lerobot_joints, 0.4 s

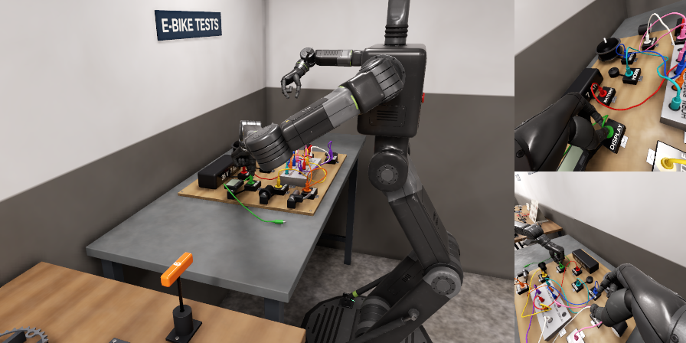R joints 86 78 -86 78 136 -73 -25, 428 -400 1114, -29 50 -82, 86 50 0, 12, tips 15 28 124, 15 66 125, 6 43 74, -10 40 66, -21 39 59. L joints 57 33 -79 96 56 -48 27, 460 23 898, -12 -14 -98, -77 64 0, 0, tips 15 -37 124, 16 -53 125, 7 -44 65, -10 -41 57, -21 -40 52. Torso joints 389. Base. Camera -79 1299 1421, 35 -87 -35, -93 -37 -2
{"right_j1.pos": 86.0, "right_j2.pos": 78.1, "right_j3.pos": -85.8, "right_j4.pos": 78.4, "right_j5.pos": 136.1, "right_j6.pos": -72.9, "right_j7.pos": -25.5, "right_grip.pos": 13, "right_thumb_x.pos": 15.3, "right_thumb_y.pos": 27.6, "right_thumb_z.pos": 123.8, "right_index_x.pos": 15.4, "right_index_y.pos": 66.3, "right_index_z.pos": 125.1, "right_middle_x.pos": 6.4, "right_middle_y.pos": 43.3, "right_middle_z.pos": 74.0, "right_ring_x.pos": -10.0, "right_ring_y.pos": 40.4, "right_ring_z.pos": 66.2, "right_little_x.pos": -21.3, "right_little_y.pos": 39.3, "right_little_z.pos": 59.5, "left_j1.pos": 57.4, "left_j2.pos": 33.2, "left_j3.pos": -78.8, "left_j4.pos": 96.1, "left_j5.pos": 56.4, "left_j6.pos": -47.6, "left_j7.pos": 27.5, "left_grip.pos": 0, "left_thumb_x.pos": 15.4, "left_thumb_y.pos": -37.4, "left_thumb_z.pos": 123.6, "left_index_x.pos": 16.4, "left_index_y.pos": -53.4, "left_index_z.pos": 124.8, "left_middle_x.pos": 6.7, "left_middle_y.pos": -44.0, "left_middle_z.pos": 65.4, "left_ring_x.pos": -10.0, "left_ring_y.pos": -40.5, "left_ring_z.pos": 57.4, "left_little_x.pos": -21.3, "left_little_y.pos": -40.4, "left_little_z.pos": 52.2, "t1.pos": 388.6, "forward.pos": 0.0, "left.pos": 0.0, "turn_left.pos": 0.0}

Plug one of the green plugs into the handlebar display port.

{"right_j1.pos": 86.1, "right_j2.pos": 78.1, "right_j3.pos": -85.8, "right_j4.pos": 78.4, "right_j5.pos": 136.0, "right_j6.pos": -72.9, "right_j7.pos": -25.5, "right_grip.pos": 13, "right_thumb_x.pos": 15.4, "right_thumb_y.pos": 27.5, "right_thumb_z.pos": 123.8, "right_index_x.pos": 15.3, "right_index_y.pos": 66.6, "right_index_z.pos": 125.1, "right_middle_x.pos": 6.3, "right_middle_y.pos": 43.3, "right_middle_z.pos": 74.1, "right_ring_x.pos": -10.1, "right_ring_y.pos": 40.5, "right_ring_z.pos": 65.7, "right_little_x.pos": -20.8, "right_little_y.pos": 39.5, "right_little_z.pos": 59.5, "left_j1.pos": 57.1, "left_j2.pos": 33.1, "left_j3.pos": -79.0, "left_j4.pos": 95.3, "left_j5.pos": 56.5, "left_j6.pos": -47.2, "left_j7.pos": 26.9, "left_grip.pos": 0, "left_thumb_x.pos": 16.4, "left_thumb_y.pos": -49.9, "left_thumb_z.pos": 119.6, "left_index_x.pos": 18.3, "left_index_y.pos": -40.9, "left_index_z.pos": 119.9, "left_middle_x.pos": 6.7, "left_middle_y.pos": -45.0, "left_middle_z.pos": 63.0, "left_ring_x.pos": -10.0, "left_ring_y.pos": -42.2, "left_ring_z.pos": 56.2, "left_little_x.pos": -21.4, "left_little_y.pos": -41.4, "left_little_z.pos": 51.2, "t1.pos": 388.5, "forward.pos": 0.0, "left.pos": -0.1, "turn_left.pos": 0.0}
